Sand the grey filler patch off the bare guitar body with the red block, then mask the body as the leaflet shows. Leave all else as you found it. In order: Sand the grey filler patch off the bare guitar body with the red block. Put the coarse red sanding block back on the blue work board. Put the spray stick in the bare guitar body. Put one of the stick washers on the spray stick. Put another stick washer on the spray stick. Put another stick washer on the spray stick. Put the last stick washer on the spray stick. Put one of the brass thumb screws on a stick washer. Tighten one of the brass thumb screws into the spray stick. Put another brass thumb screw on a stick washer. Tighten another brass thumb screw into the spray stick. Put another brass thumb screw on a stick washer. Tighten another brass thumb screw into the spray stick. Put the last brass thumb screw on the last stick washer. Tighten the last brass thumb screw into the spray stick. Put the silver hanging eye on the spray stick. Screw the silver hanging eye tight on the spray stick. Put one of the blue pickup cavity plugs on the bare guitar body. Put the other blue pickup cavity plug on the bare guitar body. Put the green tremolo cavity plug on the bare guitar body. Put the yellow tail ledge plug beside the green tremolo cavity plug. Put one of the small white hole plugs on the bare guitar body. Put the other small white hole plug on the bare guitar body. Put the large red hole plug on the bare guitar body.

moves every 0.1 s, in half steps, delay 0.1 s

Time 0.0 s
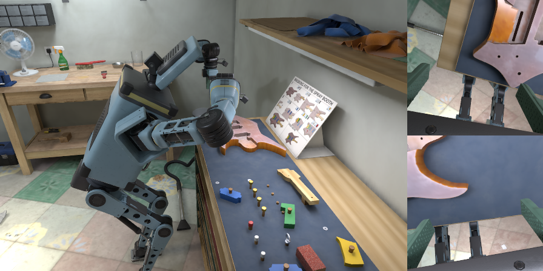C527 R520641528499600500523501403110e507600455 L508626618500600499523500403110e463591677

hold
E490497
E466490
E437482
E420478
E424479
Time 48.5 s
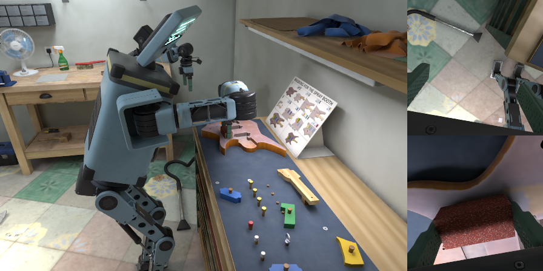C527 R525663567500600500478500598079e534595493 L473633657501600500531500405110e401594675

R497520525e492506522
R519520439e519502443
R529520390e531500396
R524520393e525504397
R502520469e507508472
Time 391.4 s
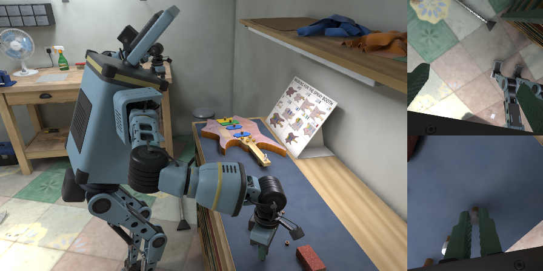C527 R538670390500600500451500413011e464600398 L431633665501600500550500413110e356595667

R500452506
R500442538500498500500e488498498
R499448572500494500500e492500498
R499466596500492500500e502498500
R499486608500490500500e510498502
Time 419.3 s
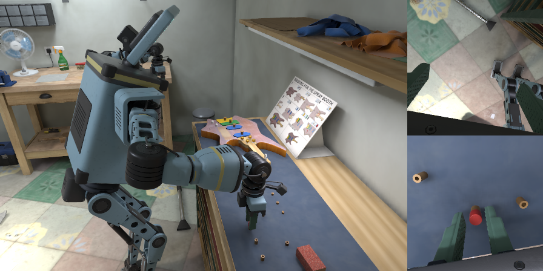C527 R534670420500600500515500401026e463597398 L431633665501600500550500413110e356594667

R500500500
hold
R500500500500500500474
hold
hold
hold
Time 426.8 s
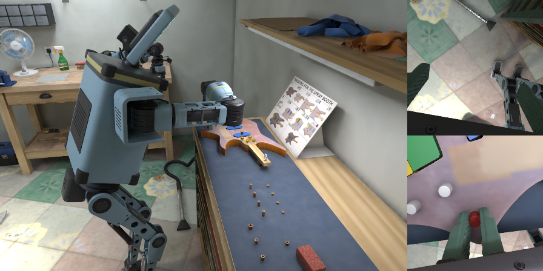C527 R506665582500600500523500403014e526609509 L431633665501600500550500413110e356594667

hold
hold
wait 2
R500476500
R500448500
R500420498
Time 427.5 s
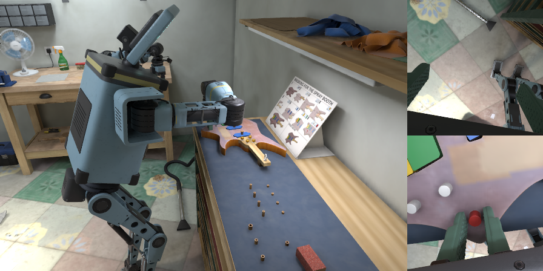C527 R506663582500600500523500403022e526608509 L431633665501600500550500413110e356594667

R496404496
R484398490e500442502
R472404484
R466422480
R464442480e498456494
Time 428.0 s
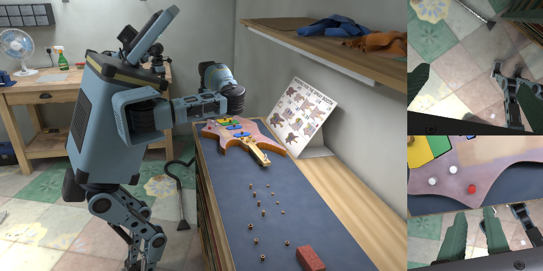C527 R503638580500600500523500403022e526595509 L431633665501600500550500413110e356594667

R472464482e496456496
R480478488e498468492
R490490494e498484498
hold
hold
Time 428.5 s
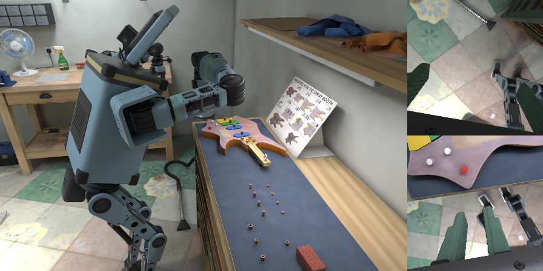C527 R496629577500600500522500403022e526586507 L431633665501600500550500413110e356594667

R500500500
hold
hold
hold
hold
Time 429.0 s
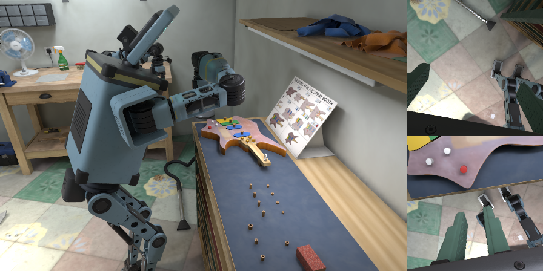C527 R496628576500600500522500403022e526586507 L431633665501600500550500413110e356594667

hold
hold
hold
hold
hold
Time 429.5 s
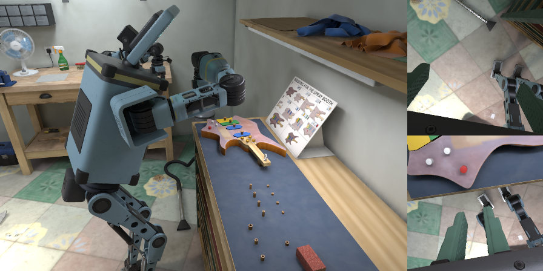C527 R496628576500600500522500403022e526586507 L431633665501600500550500413110e356594667

done
